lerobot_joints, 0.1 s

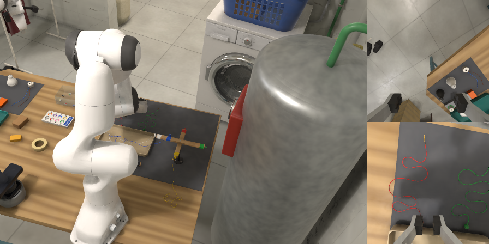R joints 15 21 -3 147 -23 -3 -160, 525 -231 58, 25 5 -97, 24 -97 1, 15. L joints -64 67 84 97 -68 79 -189, 722 419 227, 6 -2 -100, -62 -79 -2, 80. Camera -525 -776 1218, 68 17 -72, 32 -95 7
{"right_j1.pos": 14.9, "right_j2.pos": 21.3, "right_j3.pos": -3.5, "right_j4.pos": 146.9, "right_j5.pos": -22.7, "right_j6.pos": -3.1, "right_j7.pos": -159.5, "right_grip.pos": 19, "left_j1.pos": -64.4, "left_j2.pos": 66.6, "left_j3.pos": 84.1, "left_j4.pos": 96.6, "left_j5.pos": -67.8, "left_j6.pos": 78.6, "left_j7.pos": -188.6, "left_grip.pos": 100}

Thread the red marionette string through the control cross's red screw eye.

{"right_j1.pos": 21.8, "right_j2.pos": 28.5, "right_j3.pos": -9.9, "right_j4.pos": 139.7, "right_j5.pos": -21.6, "right_j6.pos": -9.3, "right_j7.pos": -155.2, "right_grip.pos": 19, "left_j1.pos": -64.4, "left_j2.pos": 66.6, "left_j3.pos": 84.1, "left_j4.pos": 96.6, "left_j5.pos": -67.8, "left_j6.pos": 78.5, "left_j7.pos": -188.7, "left_grip.pos": 100}
